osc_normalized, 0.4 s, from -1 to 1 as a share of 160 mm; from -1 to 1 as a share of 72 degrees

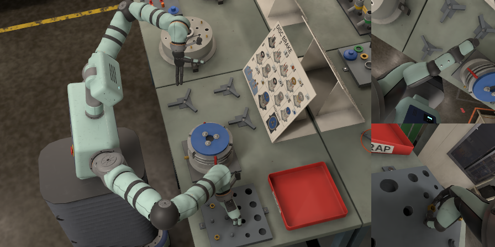R 479 -428 898, 0 0 -100, 18 -98 0, 6, tips 15 25 90, 16 51 91, 5 36 59. L 419 111 1112, -21 -89 -41, 9 -44 89, 71, tips 101 -4 42, 19 -89 104, 4 -85 108. Base. Camera 246 -1158 2545, 8 59 -80, 97 -23 -7

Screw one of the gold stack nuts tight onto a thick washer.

[-0.002, 0.009, 0.121, 0.000, 0.001, 0.008, 1.00, 0.000, 0.000, 0.000, 0.000, 0.000, 0.000, 0.000, 0.000, -0.011, 0.000, 0.000, 0.000, 0.000, 0.000, 0.000, -0.77, 0.000, 0.000, 0.000, 0.000, 0.000, 0.000, 0.000, 0.000, 0.000, 0.000, 0.000, 0.000]
